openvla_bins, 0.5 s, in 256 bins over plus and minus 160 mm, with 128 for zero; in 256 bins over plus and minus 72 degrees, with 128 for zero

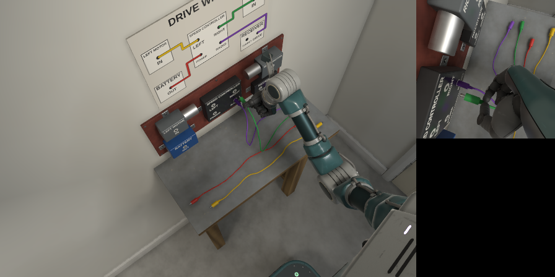R 127 -104 1064, -71 32 63, 64 -7 76, 0, tips 17 37 107, 19 52 108, 7 45 64, -10 43 57, -22 41 52. Base. Camera 1112, -12 -45 -89

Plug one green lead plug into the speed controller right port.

120 113 136 117 133 122 0 128 128 128 128 128 128 128 128 128 128 128 128 128 128 128 128 128 128
